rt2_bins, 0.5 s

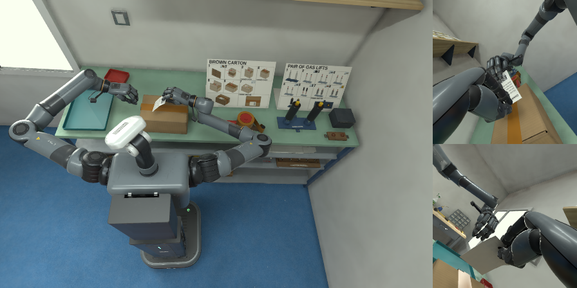R 521 -10 1077, 31 79 -52, 7 53 84, 0, tips 17 39 123, 24 51 124, 6 51 125, -13 50 120. L 508 149 1062, -1 -46 -89, -1 89 -46, 0, tips 16 -40 123, 24 -52 125, 6 -50 124, -13 -51 121. Base. Camera -305 -168 2044, 49 -9 -86, -4 -100 8

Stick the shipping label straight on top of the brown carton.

0 129 129 111 123 114 147 254 128 128 128 128 128 128 128 128 128 128 128 128 143 105 99 126 127 106 255 128 128 128 128 128 128 128 128 128 128 128 128 128 128 128
